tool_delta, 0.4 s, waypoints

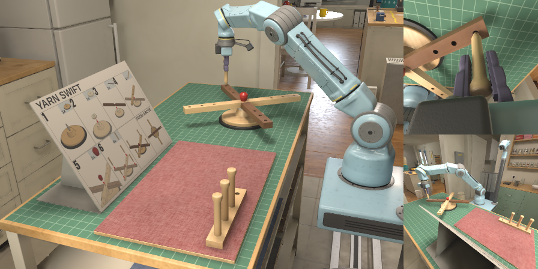R 88 397 1564, 0 100 0, -2 0 100, 19. Base. Camera 551, -1 40 92, 100 2 0

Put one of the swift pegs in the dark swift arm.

R501500510500500500481 B500500500
